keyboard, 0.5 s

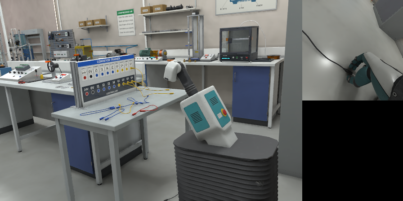R 342 1230 1697, -7 100 -6, 78 9 62, 25, tips 15 27 125, 24 67 126, 6 67 125, -10 41 66, -22 39 59. Base. Camera 1256, -1 25 97, 100 6 0

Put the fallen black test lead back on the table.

> f6
